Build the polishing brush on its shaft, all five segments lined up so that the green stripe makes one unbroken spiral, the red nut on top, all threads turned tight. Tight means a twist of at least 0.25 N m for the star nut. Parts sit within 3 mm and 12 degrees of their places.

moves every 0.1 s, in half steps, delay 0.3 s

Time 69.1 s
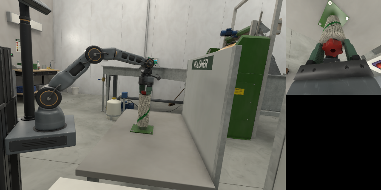C509 R507542517500600499563500422060e431487479

R500500500500460500500
R500500500500420500500
R500500500500400500500
R500498500500394500500
R500498500500392500500
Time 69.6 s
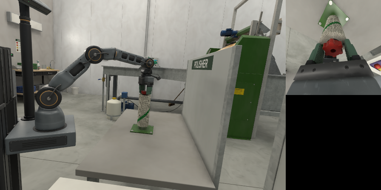C509 R507542517500600499572500430060e431487479

R500500500498390500500
R500500500498388500500
R500500500500390502500
R500500500500390502500
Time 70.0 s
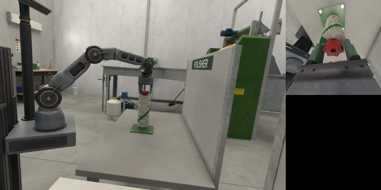C509 R507542517500600500600500501060e431487479

R500500500500390500500
R500500500500390500500
R500500500500390500500
R500500500500388500500
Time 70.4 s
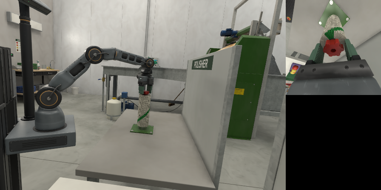C509 R507542517500600499567501575060e431487479

R500500500500388500500
R500500500500390500500
R500500500500390500500
R500500500498390500500
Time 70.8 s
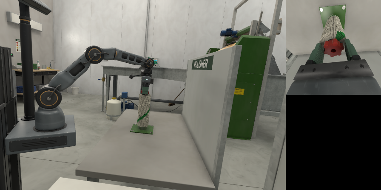C509 R507542517500600499489501599060e431487479

R500500500498390500500
R500500500500390500500
R500500500500388500500
R500500500500390500500
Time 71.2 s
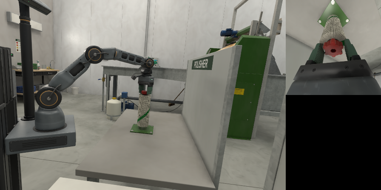C509 R507542517500600499419501559060e431487479

R500500502500390500500
R500500500500390500500
R500500500500392500500
R500500500500402500500
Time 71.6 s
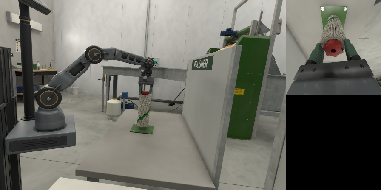C509 R507542517500600500402500480060e431487479

R500500500500420500500
R500500500500454500500
R500500500500484500500
hold
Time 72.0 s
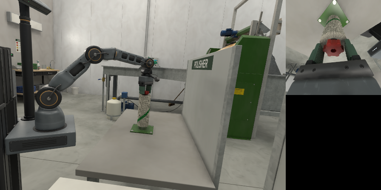C509 R507542517500600500446500416060e431487479

R500500500500500500478
hold
hold
hold
hold
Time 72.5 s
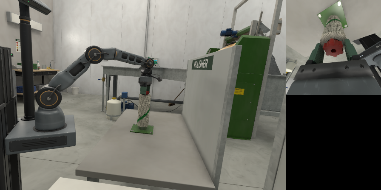C509 R507542517500600500464500407060e431487479

hold
R500498500500506500500
R500500500500540500500
R500500500500576500500
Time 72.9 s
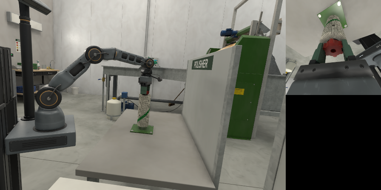C509 R507542517500600500464500407048e431487479

R500500500500598500500
R500500500500606500500
R500500500500610500500
R500500500500612500500
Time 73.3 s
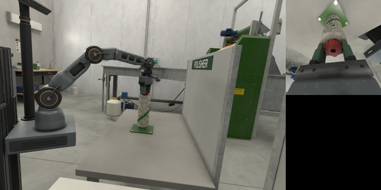C509 R507542517500600500439500421047e431487479

R500500500500610500500
R500500500500610500500
R500500500500612500500
R500500500500612498500
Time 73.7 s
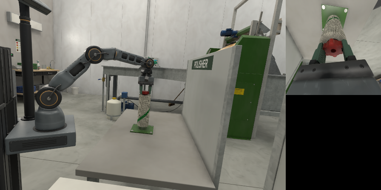C509 R507542517500600500400500490047e431487479

R500500500500610500500
R500500500500610500500
R500500500500610498500
R500500500500610500500
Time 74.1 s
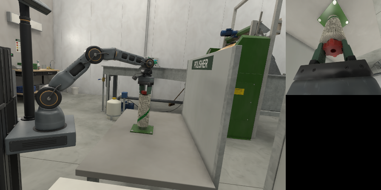C509 R507542517500600499426500567047e431487479

R500498500500612500500
R500498500500610498500
R500498500500610498500
R500498502500612500500
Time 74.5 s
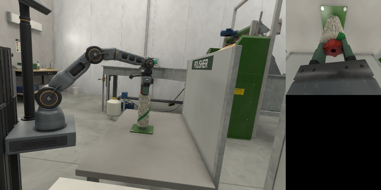C509 R507542517500600499499501600047e431487479

R500498502500610500500
R500498502500610498500
R500498502500610500500
R500498502500612500500
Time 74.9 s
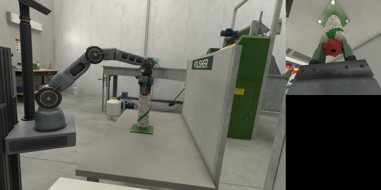C509 R507543517500600499574501567047e431487479

R500498502500612500500
R500498502500608500500
R500498502500596500500
R500498502500580500513
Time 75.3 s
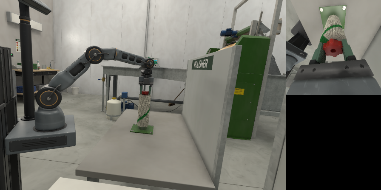C509 R507543517500600499600500491047e431487479

R500498502500548500500
hold
R500500500500502500500
hold
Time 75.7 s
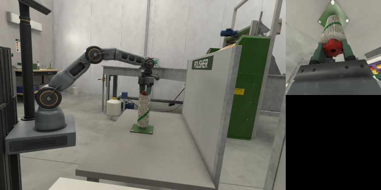C509 R507543517500600500569500428047e431487479

hold
hold
hold
R500500500500460500500
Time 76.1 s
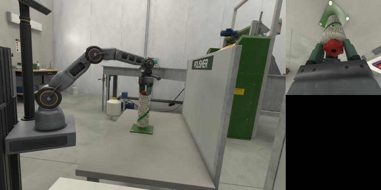C509 R507543517500600500563500423060e431487479

R500500500500420500500
R500500500500400500500
R500500500500394500500
R500500500500390498500
R500500500500388498500
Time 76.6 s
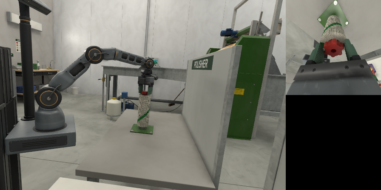C509 R507543517500600500588500452060e431487479

R500498500500390500500
R500500500500390500500
R500500500500390500500
R500500498500388500500
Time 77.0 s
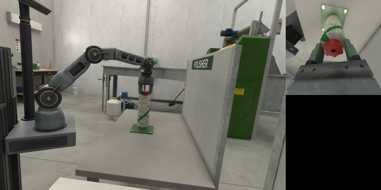C509 R507543517500600500595500532060e431487479

R500500500500388500500
R500500500500390500500
R500500500500390500500
R500500498500390500500
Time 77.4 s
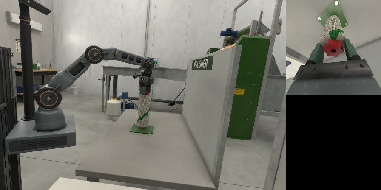C509 R507543517500600500540500592060e431487479

R500500498500390500500
R500500500500390500500
R500500500500388500500
R500500500500388500500
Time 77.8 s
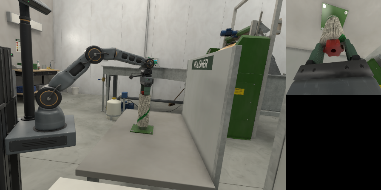C509 R507543517499600500459500591060e431487479

R500500500500390500500
R500500500500390500500
R500500500500390498500
R500498500500390498500
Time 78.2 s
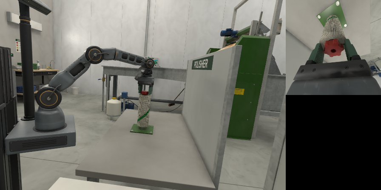C509 R507543517499600500405499531060e431487479

R500498500500388500500
R500500500500390500500
R500500498500402500500
R500500498500420500500
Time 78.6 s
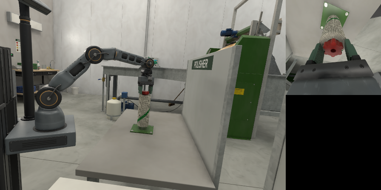C509 R507542517500600499413499451060e431487479

R500500500500454500500
R500500500500484500500
R500500500
R500500500500500500478
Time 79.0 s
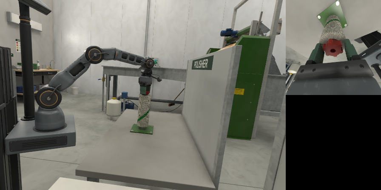C509 R507542517500600499462499408060e431487479

hold
hold
hold
hold
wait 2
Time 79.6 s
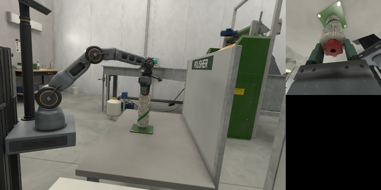C509 R507542517500600499465499406059e431487479

hold
R500500498500508500500
R500500498500540500500
R500500498500576500500
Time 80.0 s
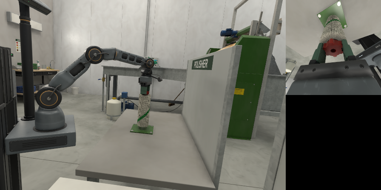C509 R507542517500600499465499406047e431487479

R500500498500598500500
R500500500500608500500
R500500500500610500500
R500500500500610500500
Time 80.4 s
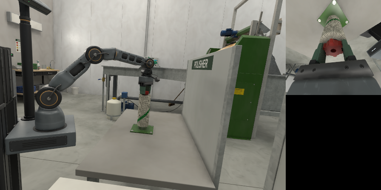C509 R507543517500600499432499426047e431487479

R500500498500612500500
R500500498500610500500
R500500498500610500500
R500500498500610500500
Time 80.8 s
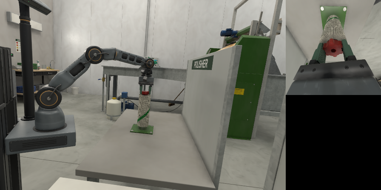C509 R507543517500600500400500500047e431487479

R500500498500610500500
R500500498500612500500
R500500498500612500500
R500500498500612500500
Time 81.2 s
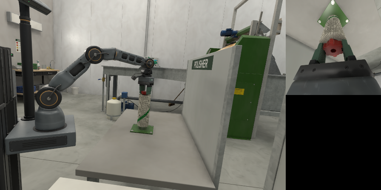C509 R507543517500600500433500574047e431487479

R500500498500610500500
R500500498500610500500
R500500498500610500500
R500500498500612500500
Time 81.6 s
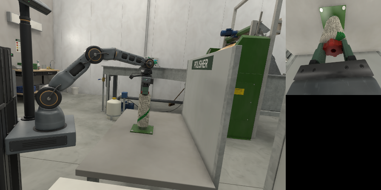C509 R507543517500600500510500600047e431487479

R500500498500612500500
R500500498500612500500
R500500498500610500500
R500500498500610500500
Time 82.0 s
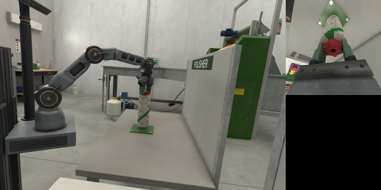C509 R507543517500600500580500560047e431487479

R500500498500610500500
R500500498500608500500
R500500498500598500500
R500500498500582500513
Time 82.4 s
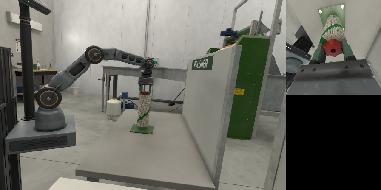C509 R507543517500600499598500481047e431487479

R500500498500548500500
R500500498500516500500
hold
hold
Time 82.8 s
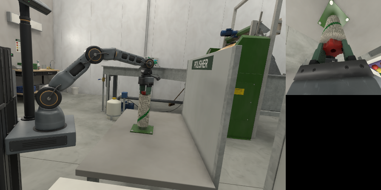C509 R507543517500600499565499424049e431487479

hold
R500500500500460500500
R500500500500420500500
R500500500500400500500
R500500500500394500500
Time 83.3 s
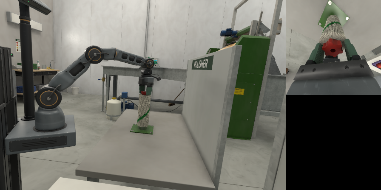C509 R507543517500600499563500423060e431487479

R500500500500390500500
R500498500500390502500
R500498500500388502500
R500500500500390500500
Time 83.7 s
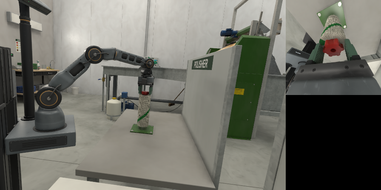C509 R507543517500600499598500481060e431487479

R500500500500390500500
R500500500500390500500
R500502500500388500500
R500500500500390500500
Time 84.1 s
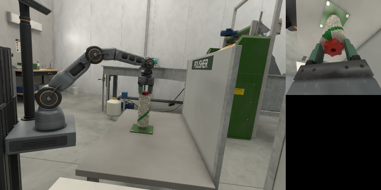C509 R507543517500600499580501560060e431487479

R500500500500390500500
R500500500500388500500
R500500500500390500500
R500500500498390500500
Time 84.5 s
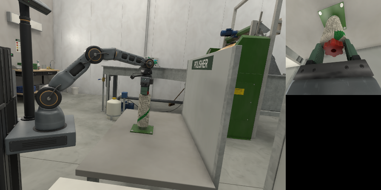C509 R507543517500600499510501599060e431487479

R500500500498390500500
R500500500500390500500
R500500500500388500500
R500500500500388500500
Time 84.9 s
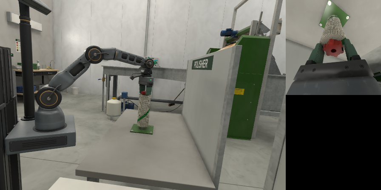C509 R507543517500600499433501574060e431487479

R500500500500390500500
R500498500500390500500
R500498500500390500500
R500500500500390500500
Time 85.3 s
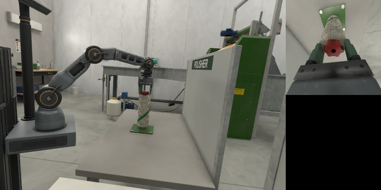C509 R507543517500600499400500500060e431487479

R500500500498402500500
R500500500498420500500
R500500500500452500500
hold
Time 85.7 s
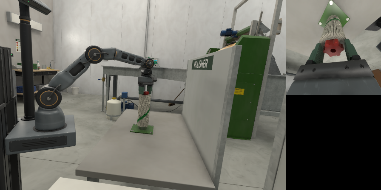C509 R507543517500600500432500427060e431487479

hold
R500500500500500500478
hold
hold
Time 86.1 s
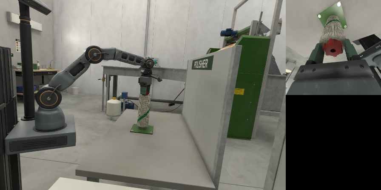C509 R507543517500600499465499406060e431487479

hold
hold
hold
R500500498500508500500
R500500498500540500500
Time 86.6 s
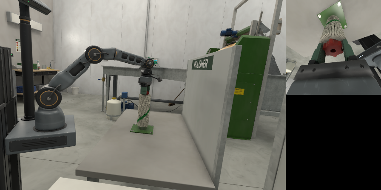C509 R507543517500600499465500406049e431487479

R500500498500574500500
R500500498500594500500
R500500500500604500500
R500500500500606500500
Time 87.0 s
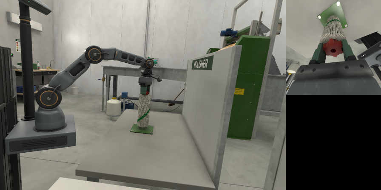C509 R507543517500600499454500411048e431487479

R500500500500608500500
R500500498500608500500
R500500498500608500500
R500500498500608500500
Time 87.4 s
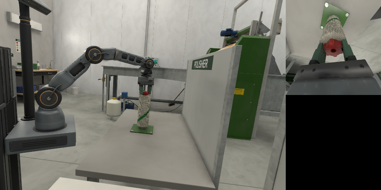C509 R507543517500600499406500466048e431487479

R500500498500608498500
R500500498500608498500
R500500498500608500500
R500500498500608500500
